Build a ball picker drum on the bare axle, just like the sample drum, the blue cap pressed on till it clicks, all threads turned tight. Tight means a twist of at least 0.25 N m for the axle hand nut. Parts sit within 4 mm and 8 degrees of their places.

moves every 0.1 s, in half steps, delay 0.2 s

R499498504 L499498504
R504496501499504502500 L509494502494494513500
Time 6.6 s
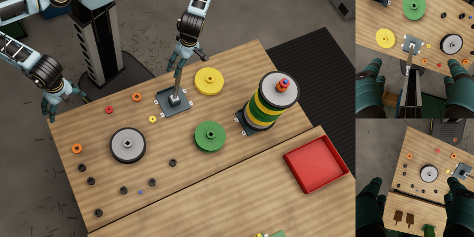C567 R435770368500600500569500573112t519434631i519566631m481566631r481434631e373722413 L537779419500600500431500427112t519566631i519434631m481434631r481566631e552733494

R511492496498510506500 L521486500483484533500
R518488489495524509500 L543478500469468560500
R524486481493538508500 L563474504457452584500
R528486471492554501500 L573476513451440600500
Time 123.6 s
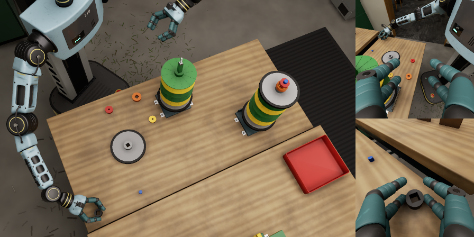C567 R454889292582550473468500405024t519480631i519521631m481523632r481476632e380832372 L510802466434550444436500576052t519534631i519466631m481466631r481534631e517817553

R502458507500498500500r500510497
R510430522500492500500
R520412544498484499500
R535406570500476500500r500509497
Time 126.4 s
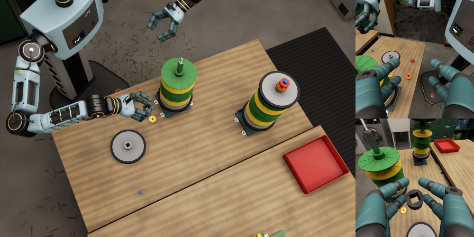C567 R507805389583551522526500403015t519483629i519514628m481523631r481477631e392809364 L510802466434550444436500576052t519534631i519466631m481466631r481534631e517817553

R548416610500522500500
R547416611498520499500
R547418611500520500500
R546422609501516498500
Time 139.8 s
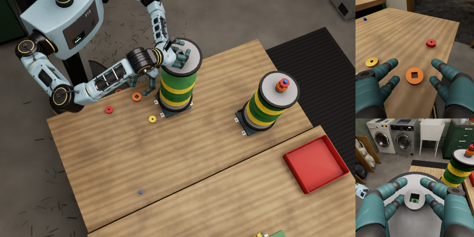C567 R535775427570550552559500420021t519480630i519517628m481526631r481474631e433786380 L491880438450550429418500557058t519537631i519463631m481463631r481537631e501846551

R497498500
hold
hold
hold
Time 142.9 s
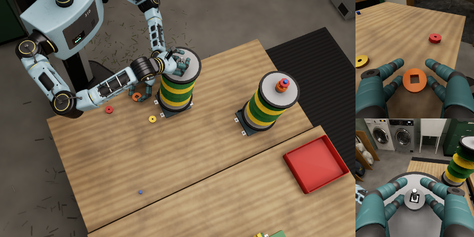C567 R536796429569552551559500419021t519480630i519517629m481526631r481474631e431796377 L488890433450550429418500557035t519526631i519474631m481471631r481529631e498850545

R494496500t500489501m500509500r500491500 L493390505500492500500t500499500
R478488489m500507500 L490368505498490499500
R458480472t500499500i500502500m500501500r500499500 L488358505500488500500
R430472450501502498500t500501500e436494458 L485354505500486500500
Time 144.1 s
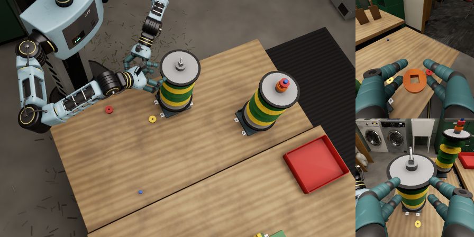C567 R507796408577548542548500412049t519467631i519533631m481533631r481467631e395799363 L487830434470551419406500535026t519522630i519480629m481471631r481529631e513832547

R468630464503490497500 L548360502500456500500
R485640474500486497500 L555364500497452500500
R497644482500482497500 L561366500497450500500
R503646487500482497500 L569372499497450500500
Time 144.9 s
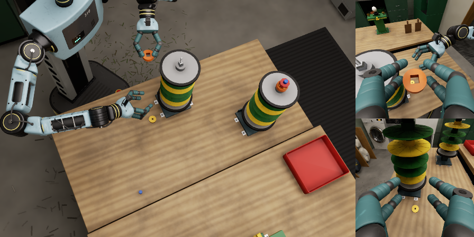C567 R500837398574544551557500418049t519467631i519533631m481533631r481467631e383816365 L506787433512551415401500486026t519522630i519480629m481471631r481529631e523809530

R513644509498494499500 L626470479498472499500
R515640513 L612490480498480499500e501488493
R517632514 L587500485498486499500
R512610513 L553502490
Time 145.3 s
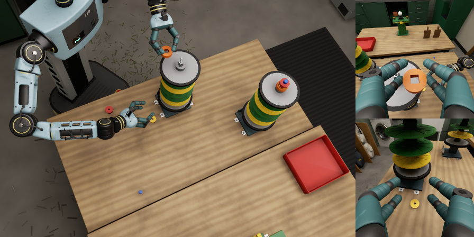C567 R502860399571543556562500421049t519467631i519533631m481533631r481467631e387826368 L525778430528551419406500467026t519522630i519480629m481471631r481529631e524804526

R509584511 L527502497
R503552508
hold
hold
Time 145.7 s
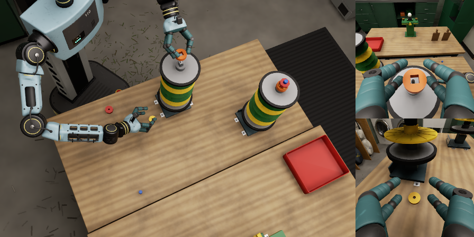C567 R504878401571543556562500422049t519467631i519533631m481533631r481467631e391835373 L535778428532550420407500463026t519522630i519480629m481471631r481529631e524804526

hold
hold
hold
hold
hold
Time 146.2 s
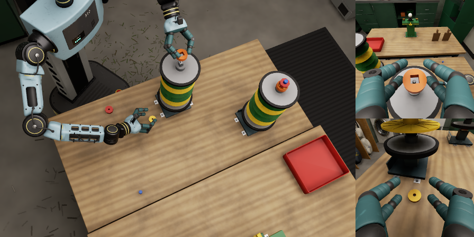C567 R504880401571544555562500421049t519467631i519533631m481533631r481467631e391835373 L535778428532550420407500463026t519522630i519480629m481471631r481529631e524804526

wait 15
L498512499
R502500501500498500500 L501524496502502501500
L501538496
R503500503 L501544498
R509510511 L500550500
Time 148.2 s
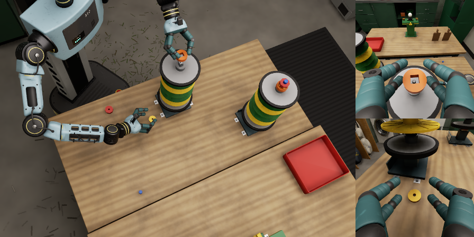C567 R504880401571544556562500422049t519467631i519533631m481533631r481467631e392835373 L535781427532550420407500463026t519522630i519480629m481471631r481529631e524806527

R518522518 L499550502
R524534524 L499548502
R526540525 L499544502m500509498
R518540518e530516518 L499532502t500504501i500496501m500505499r500495499
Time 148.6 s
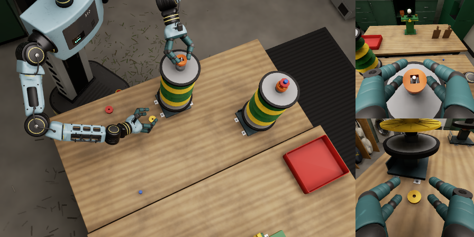C567 R506882402570544556563500422049t519467631i519533631m481533631r481467631e395837374 L535789427532551420407500463026t519522630i519480629m481471631r481529631e523810530

R511536512e523514517 L497520503t500510501i500488502m500497500r500503500
R503528505 Lt500514501i500483502m500492500r500508500
R500520503t500506500i500494500m500494500r500506500 L495498506m500491500r500509500
R499510502t500512500i500488500m500488500r500512500 L489488522r500507500
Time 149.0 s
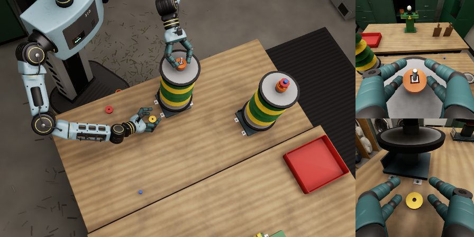C567 R510889405570544556563500422049t519467631i519533631m481533631r481467631e398840377 L535794427532551420407500463038t519529631i519474631m481470631r481530631e523813531

Rt500512500i500488500m500488500r500512500 L481478544t500499500i500499500m500499500r500501500
Rt500510500i500489500m500488500r500512500 L472474563t500498500m500502500r500498500
R500500500i500495500m500495500r500511500 L464472567501504498500
R500484500t500503500i500496500m500498500r500506500 L453480549501510498500
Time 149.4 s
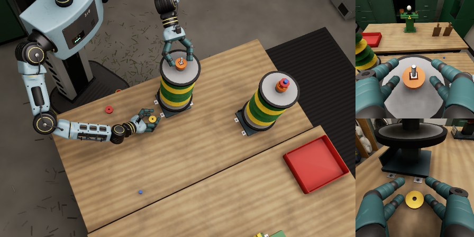C567 R510890405570543556563500422028t519479631i519523631m481523631r481473632e399840378 L533792431532550420407500463055t519536631i519464631m481463631r481537631e523812535

R500460500t500502499i500497499m500495498r500506498 L436490522500518500500
R497422500500500500500t500505498i500492497m500489496r500510496 L414502492500528500500
R494390498i500492497m500488496r500510496 L393510471500536500500e502508476
R491366498 L378516458500544500500e503510460
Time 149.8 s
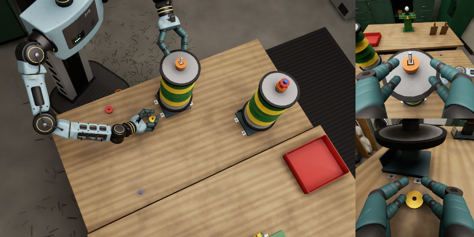C567 R510887405570544556562500422018t519483631i519517631m481522631r481476632e398838376 L526789438527550418405500469053t519535631i519465631m481465631r481535631e522812539

R490356497 L371520450500546500500e502512449
R487352497 L370524449500548500500
R488352495 L370532452500546500500
R488352495e487432473 L372546456500542500500
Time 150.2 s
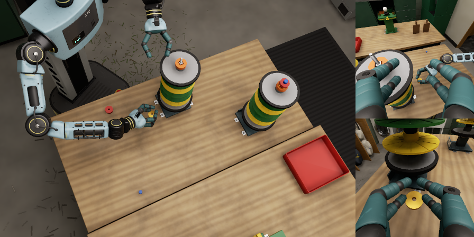C567 R509867405570544556562500422007t519487629i519511628m481521631r481476631e394828369 L507792431508550414400501491053t519535631i519465631m481465631r481535631e523813532

R487352497 L378560461499538502500
R489350498 L387576466499532502500
R492350501500498500500 L397590472499526502500
R499350504500496500500 L408604479500518500500
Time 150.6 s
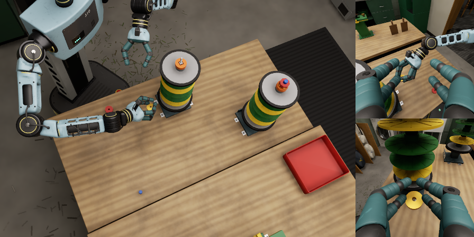C567 R507843404570544556562500422007t519487629i519510628m481521631r481476631e392817365 L486799424489550414401501513053t519535631i519465631m481465631r481535631e521819524

R503352508 L420616486
R512352513500496500500e541448496 L429624494
R520354520501496498500e555446500 L440630499499500502500
R532358527501494498500e569448506 L448632503499496502500
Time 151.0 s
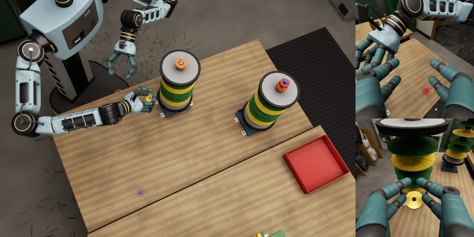C567 R507819404569544557563500423007t519487629i519510628m481521631r481476631e395809364 L472816420481550416403501523053t519535631i519465631m481465631r481535631e517829522

R542362537501492498500e583444514 L452636504500494500500
R556372545500490500500 L455636506500492500500
R565380553500490500500 L456638505e449564535
R574398561498490499500 L461638506502494501500e449558538
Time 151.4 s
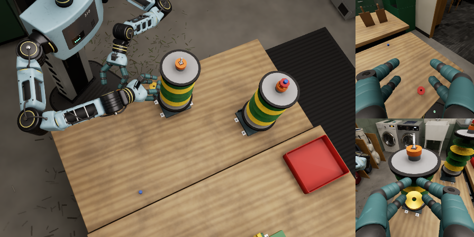C567 R512797408567544560566501425007t519487629i519510628m481521631r481476631e407800365 L463838420482550415402500521053t519535631i519465631m481465631r481535631e509841527

R574416567500492497500 L469640505500494500500e449550538
R569448564 L478638505e452542538
R555474555501496498500 L483632504
R535492536 L489610504
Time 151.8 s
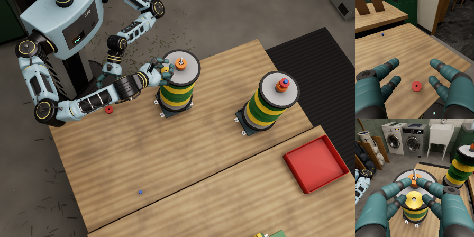C567 R524781417564544563570500429007t519487629i519510628m481521631r481476631e423791372 L458860420485550415401500517053t519535631i519465631m481465631r481535631e501850533

L493586502
R505500507 L497552500
hold
L499508502
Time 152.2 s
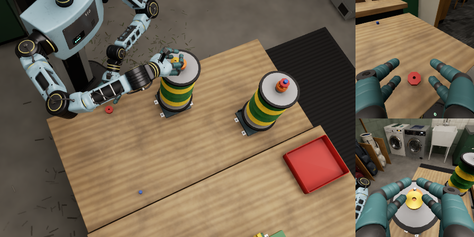C567 R530779422563544564572501430007t519487629i519510628m481521631r481476631e428790376 L456878420486550415401500517053t519535631i519465631m481465631r481535631e496854537

hold
hold
hold
hold
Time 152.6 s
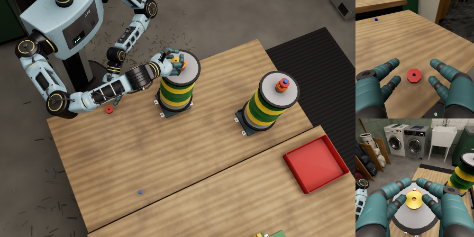C567 R530779422563544564571500430007t519487629i519510628m481521631r481476631e428790376 L456880420486550415401500517053t519535631i519465631m481465631r481535631e495854537

hold
R497498500
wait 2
R507500514497502500500
R520500525494502500500
R528502535
R530502536494500500500
R520504525
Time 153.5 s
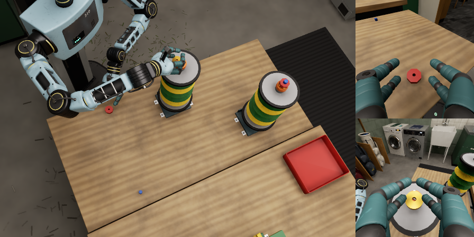C567 R532779425563545563571499429007t519487629i519510628m481521631r481476631e430789378 L456880420486550415401500517053t519535631i519465631m481465631r481535631e495854537

R511504515
R503504505
R500506503
R500506503
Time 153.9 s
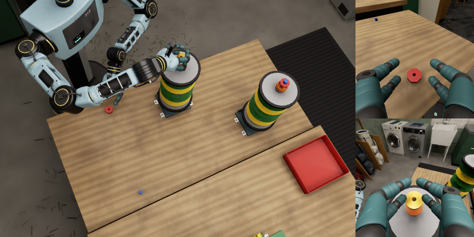C567 R535780428563546562571498430007t519487629i519510628m481521631r481476631e433788380 L456880420486550415401500517053t519535631i519465631m481465631r481535631e495854537

R499506504
R499506504
R497506503
R499508502
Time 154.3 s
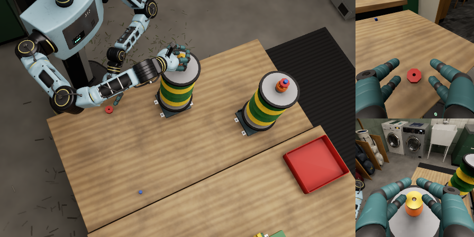C567 R536781428563546562571498429007t519487629i519510628m481521631r481476631e433789380 L456880420486550415401500517053t519535631i519465631m481465631r481535631e495854537

R497508500
hold
hold
hold
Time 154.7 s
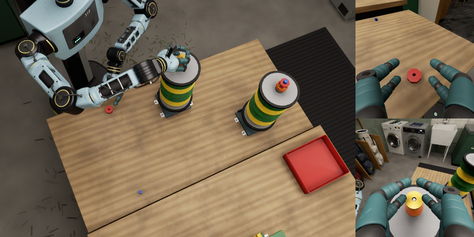C567 R536783428563546562571498430007t519487629i519510628m481521631r481476631e433790380 L456880420486550415401500517053t519535631i519465631m481465631r481535631e495854537

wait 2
R499508502 L498510487
R499516502 L497524473
R499524502 L496536465
R497526500 L495542466
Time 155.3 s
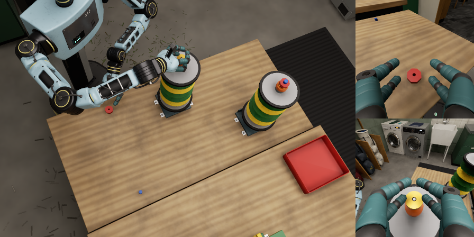C567 R536783428563546562571498430007t519487629i519510628m481521631r481476631e433791379 L456881419486550415401500517053t519535631i519465631m481465631r481535631e495855535

R496528502 L495540478
R497528503i500501500 L496536486t500494500i500506500m500506500r500494500
R497520503t500495500i500505501m500495498r500506498 L498526496t500488500i500512500m500512500r500488500e499500492
R497512503t500487502i500515503m500504500r500497500 L498516499t500488500i500512500m500512500r500488500e504498493
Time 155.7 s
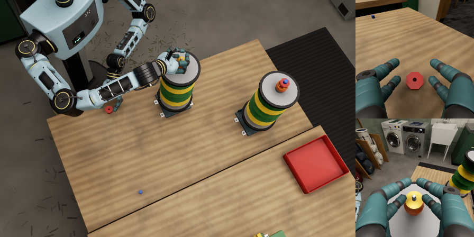C567 R536788428563546562571498429007t519487629i519510628m481521631r481476631e432793378 L456887414486550415401500517053t519534631i519465631m481465631r481535631e492857532

Rt500482502i500520503m500510500r500492500 L500506500t500490500i500511500m500511500r500488500e505496494
R496500499t500485501i500518502m500511500r500491500 L500496500t500497499i500506498m500505499r500495499e504498495
R482490484 L499478502t500496498i500508497m500509497r500491497
R465480464t500505500i500495500m500495500r500505500e467494477 L500456500m500510497r500491497
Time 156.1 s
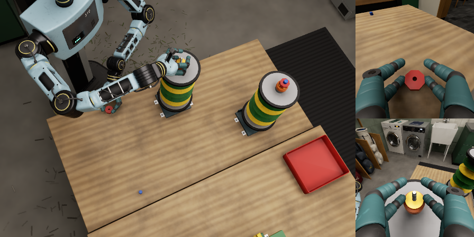C567 R536790428563546562571498429036t519473631i519525631m481527631r481472631e432794378 L456890414486550415401500517027t519521631i519478631m481475632r481525632e492857531

R446474446t500505500i500495500m500495500r500505500 L506424500
R437476432500502500500t500505500i500495500 L514398499500498500500
R442498421500504500500t500505500i500496500m500495500r500505500 L524378500500494500500
R449524412502506501500t500502500m500497500r500502500 L533368502500492500500e544464480
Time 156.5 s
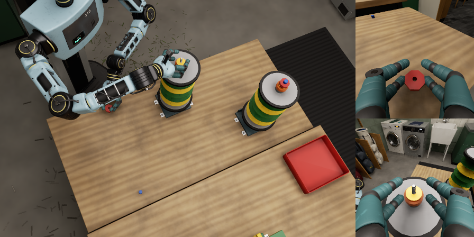C567 R530787423564546562571498429037t519473631i519526631m481527631r481473631e426793374 L456882414486550415401500517018t519518629i519484629m481476631r481524631e495855530

R457552403502508501500t500505499i500491498m500492498r500508498 L538364501500492500500e546460474
R462568394500510500500t500502499i500497499m500497499r500502499 L541364501500492500500e549454468
R462578388500512500500t500505499i500493498m500493498r500507498 L543364502500492500500e546454465
R460580387500512500500t500500501i500503501m500502501r500499501 L543364502500490500500e543452463
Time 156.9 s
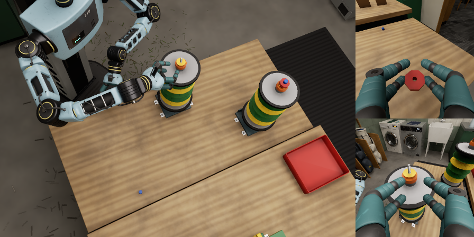C567 R522791408566545560568499427027t519477631i519521631m481522630r481477630e415798368 L462862414489550414401500513018t519518629i519484629m481476631r481524631e502849527

R462580385500514500500t500499501m500502501 L547366506500488500500e540450463
R460580387500514500500 L552368510500486500500e538448464
R462584388500516500500 L559370514498482499500e536446468
R462586388499516502500 L562372517498480499500e535444469
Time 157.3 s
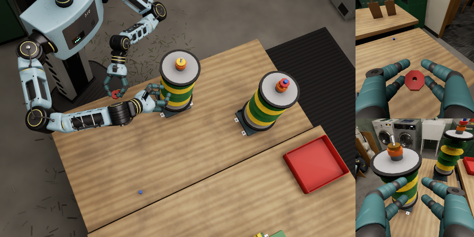C567 R516804390570545556563499422027t519478631i519521631m481521631r481478631e404805365 L469840414494551414400500507018t519518629i519484629m481476631r481524631e509841521

R462588391499520502500 L568376519498476499500e532440472
R464590392499522502500 L574380524500474500500e531438476
R462592396500526500500 L579384528500470500500e530438481
R464594398500528500500 L582388534500468500500e527438484
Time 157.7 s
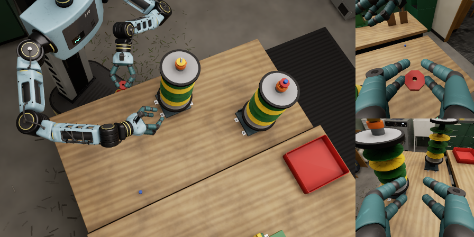C567 R510818371575545549555499416028t519478631i519522631m481522631r481478631e395810364 L480820416503550414400500496018t519518629i519484629m481476631r481524631e514832516

R464596401500532500500 L588392536498466499500e525436490
R464598403500536500500 L591396539498464499500
R465602406500540500500 L592400540498462499500
R465604409500542500500 L594402541500462500500
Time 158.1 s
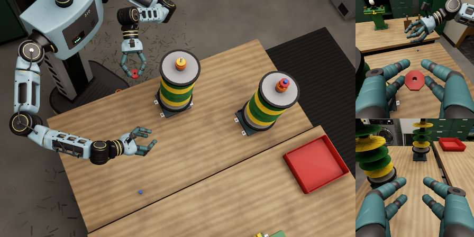C567 R505833354582544537541499409028t519478631i519522631m481522631r481478631e388814364 L493802421518550416402500479018t519518629i519484629m481476631r481524631e518822514

R466608410500544500500 L598406542500460500500
R467610413500546500500 L603412543500460500500
R468612414500548500500 L607428544498462499500
R468610417499550502500e494528510 L605446543498464499500
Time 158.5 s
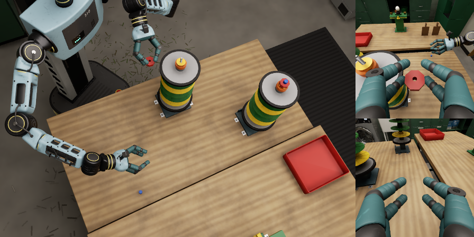C567 R499850338588544518520500402028t519478631i519523631m481522631r481477631e383819366 L509787427535551421408500460018t519518629i519484629m481476631r481524631e521812514

R470608421499550502500e504532511 L591470539498470499500
R473604427500546500500e512536513 L573488531500476500500
R479592442500536500500 L546498521
R484574460500526500500
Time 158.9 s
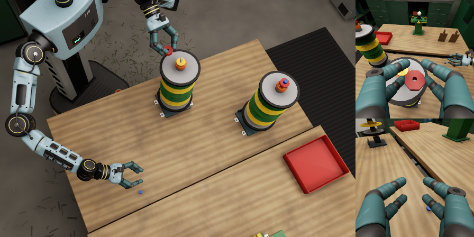C567 R494868324589544494493500400028t519478631i519523631m481522631r481477631e383824368 L525778433549550429417500444018t519518629i519484629m481476631r481524631e523808517

R491546479 L508500507
L502500504
hold
R500500503
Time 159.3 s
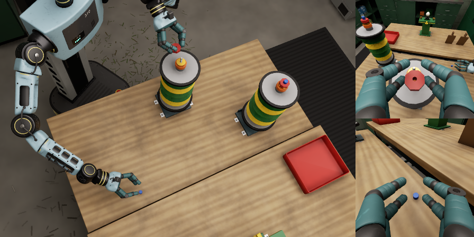C567 R492880317588544482479500402028t519478631i519523631m481522631r481477631e385829370 L530778435552551431420500440018t519518629i519484629m481476631r481524631e523808519

hold
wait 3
R502496504
hold
R502496504
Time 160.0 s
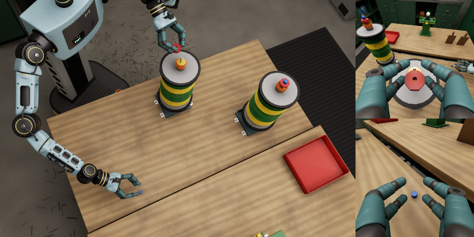C567 R492880317588544481479500402028t519478631i519523631m481522631r481477631e385829370 L530779435552550431420500440018t519518629i519484629m481476631r481524631e523808519

R500496503
hold
hold
hold
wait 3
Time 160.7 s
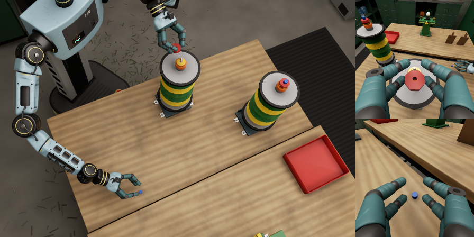C567 R492880317588544481479500402028t519478631i519523631m481522631r481477631e385829370 L530779435552550431420500440018t519518629i519484629m481476631r481524631e523808519

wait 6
L510500488
L523502473
L531504461e497494482
L531504461e497494482
L521504473e499496492
L512504486
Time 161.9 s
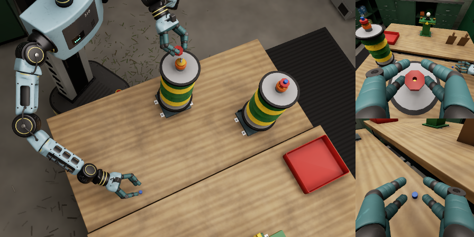C567 R492880317588544481479500402028t519478631i519523631m481522631r481477631e385829370 L533779430552551431420500440018t519518629i519484629m481476631r481524631e522807516

L504506498
L502506501498498499500
L502506501
L502506501
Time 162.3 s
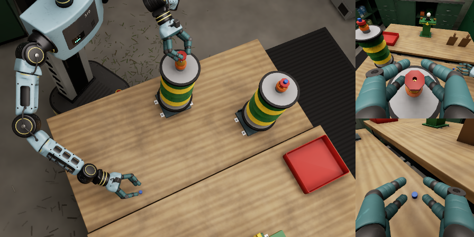C567 R492880317588544481479500402028t519478631i519523631m481522631r481477631e385829370 L535780427552551431420500440018t519518629i519484629m481476631r481524631e522807516

L499506502
L500508503
L499508504
L499508504
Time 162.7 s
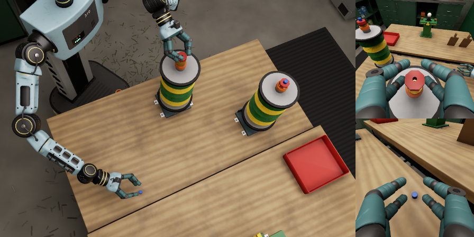C567 R492880317588544481479500402028t519478631i519523631m481522631r481477631e385829370 L536781427552550431420500439018t519518629i519484629m481476631r481524631e522808516

hold
hold
hold
hold
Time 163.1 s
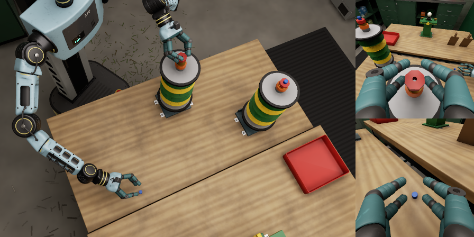C567 R492880317588544481479500402028t519478631i519523631m481522631r481477631e385829370 L536782427553550431420500439018t519518629i519484629m481476631r481524631e522809516

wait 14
R514510499498500499500 L502506504
R527522497 L500514503
R535534496 L500522503
R535538496 L500522503
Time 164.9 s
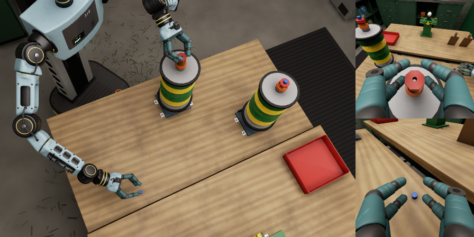C567 R494881317588544481479500402028t519478631i519523631m481522631r481477631e388831370 L536783427553550431421500439018t519518629i519484629m481476631r481524631e522809517

R525538498 L499518504t500504501i500496501m500504498r500495498
R516534500 L499510504t500511502i500488502m500496500r500504500
R507526501 Lt500515502i500482502m500491500r500509500
R502516501t500505500i500495500m500496500r500505500 L499496504t500512501m500490500r500510500
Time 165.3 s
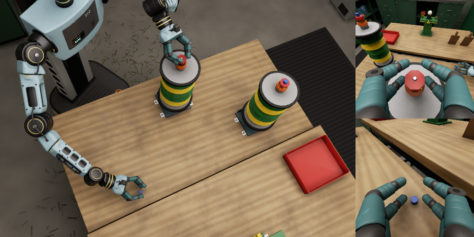C567 R499888316588544481479500402028t519478631i519523631m481522631r481477631e396835373 L536786427553550431421500439025t519522630i519481629m481475631r481525631e522812518

L498478506500502500500i500490501
R499498502t500505500i500495500m500496500 L499460510502504501500m500496500r500504500
Rt500505500i500495500m500496500r500505500 L504454517505508504500
Rt500505500i500495500m500496500r500505500 L514462523509512505500
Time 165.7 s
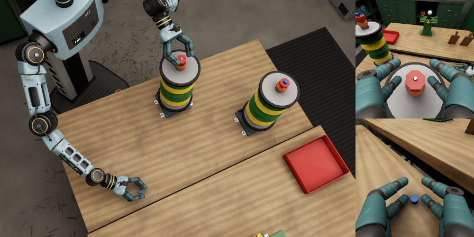C567 R499890316588544481479500402020t519482631i519518631m481519631r481481631e398836375 L536784427552550431420500440051t519534631i519466631m481466631r481534631e522810517

Rt500505500i500495500m500496500r500505500 L523476528513518509500
Rt500505500i500495500m500496500r500505500 L525486529516520512500
Rt500505500i500495500m500498500r500500501 L507484517518520513500
R499494504t500505500i500495500m500501500r500499500 L486478501521518513500
